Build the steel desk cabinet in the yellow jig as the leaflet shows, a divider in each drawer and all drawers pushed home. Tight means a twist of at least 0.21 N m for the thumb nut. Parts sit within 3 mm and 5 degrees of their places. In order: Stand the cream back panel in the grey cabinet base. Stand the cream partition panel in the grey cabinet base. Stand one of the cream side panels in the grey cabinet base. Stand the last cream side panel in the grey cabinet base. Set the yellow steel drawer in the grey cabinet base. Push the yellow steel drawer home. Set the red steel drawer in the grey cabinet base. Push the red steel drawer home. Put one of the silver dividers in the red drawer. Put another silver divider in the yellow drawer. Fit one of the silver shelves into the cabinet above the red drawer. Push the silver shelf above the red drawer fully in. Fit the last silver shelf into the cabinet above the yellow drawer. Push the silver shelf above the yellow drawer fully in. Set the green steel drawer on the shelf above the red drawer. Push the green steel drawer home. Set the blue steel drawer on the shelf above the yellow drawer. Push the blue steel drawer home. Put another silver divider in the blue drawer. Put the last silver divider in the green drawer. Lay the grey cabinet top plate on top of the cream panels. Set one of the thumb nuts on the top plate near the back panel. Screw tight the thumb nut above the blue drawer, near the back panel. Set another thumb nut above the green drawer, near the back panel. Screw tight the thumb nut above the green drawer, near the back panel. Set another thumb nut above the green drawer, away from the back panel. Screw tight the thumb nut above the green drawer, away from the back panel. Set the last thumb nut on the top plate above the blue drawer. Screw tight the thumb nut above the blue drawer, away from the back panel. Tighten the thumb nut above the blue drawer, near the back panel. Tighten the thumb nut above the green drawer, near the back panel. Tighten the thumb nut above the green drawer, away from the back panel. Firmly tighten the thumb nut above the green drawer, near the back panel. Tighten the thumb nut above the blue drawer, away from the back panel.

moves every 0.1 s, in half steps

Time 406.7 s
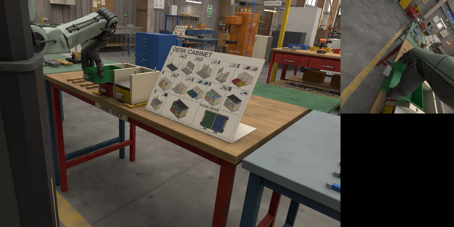C520 R415561537509599511426499567100t519497648i527616650m505616650r484617646e393521441

R521502524
R511502514
hold
R500498498
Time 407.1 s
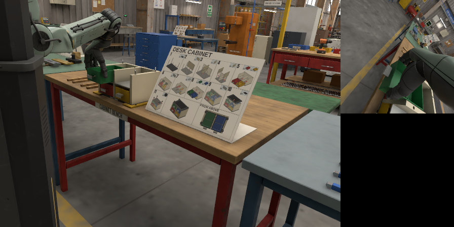C520 R417562540509599511426499567100t519497648i527616650m505616650r484617646e395520444

hold
R500500500500500500500t500535500i500481502m500490500r500495500
Rt500512501i500493501m500496500r500498500
Rt500499500i500501500m500501500r500501500
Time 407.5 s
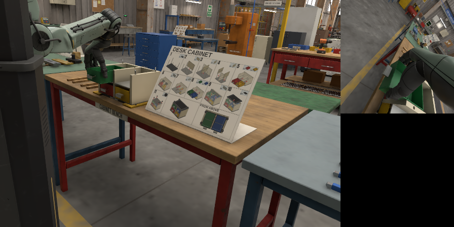C520 R417562540509599511426499567102t519496648i527617650m505617650r484617645e395520444

hold
Ri500501500m500501500r500501500
Rt500501500m500501500r500501500
Rt500499500i500502500m500503500r500503500
Rt500495500i500501501m500506500r500507500
Rt500492499i500502501m500507500r500507500
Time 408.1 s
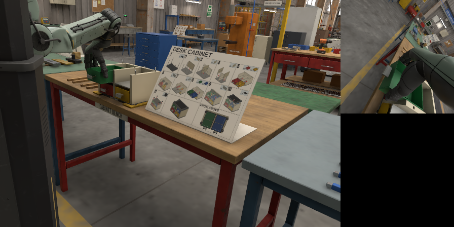C520 R417562540509599512426499567111t519492648i527621650m505621650r484622646e395520444

Ri500504499
Rt500498500i500505498
hold
Ri500501500
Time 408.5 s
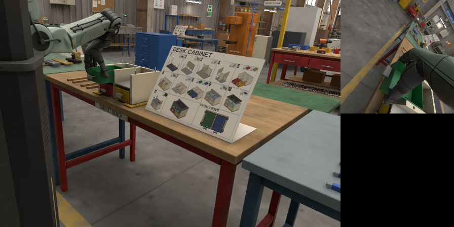C520 R417562540509599511426499567115t519486647i527626648m505626650r484626646e395520444

hold
hold
hold
hold
R479500476
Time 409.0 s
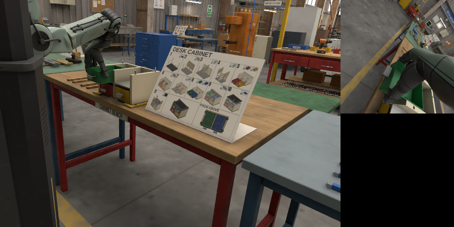C520 R417562540509599511426499567115t519487647i527626649m505626650r484626646e395520444

R456500454
R444498442
R438498445500496500500
R438496488501484496500
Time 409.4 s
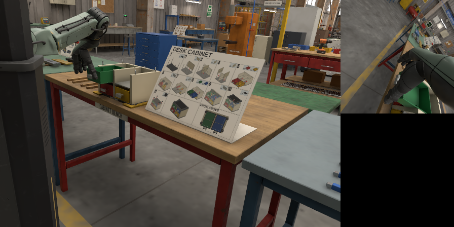C520 R406561528509599512425499566115t519487647i527626649m505626650r484626646e387522431

R444494535502474489500
R465494560500476490500
R485496560501482494500
R507496547502490498500
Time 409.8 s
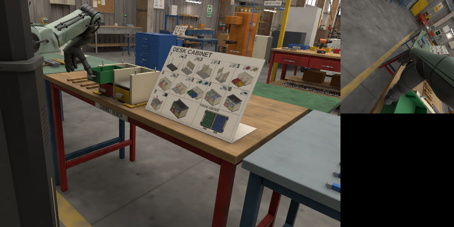C520 R398560539515598515415505553115t519487647i527626649m505626650r484626646e390521439

R523496534
R530498531
R533500534
R536500538
